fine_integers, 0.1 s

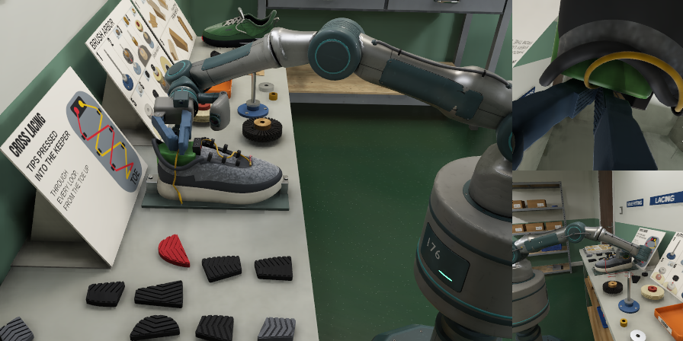R 683 -240 983, 28 95 -14, -96 28 0, 0. Base. Camera 849 650 1502, -29 -79 -54, -94 34 2
68325,-23994,98294,-10867,14481,9346,39,0,0,0

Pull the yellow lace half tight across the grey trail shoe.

68299,-23983,98240,-10866,14493,9360,30,2,4,1
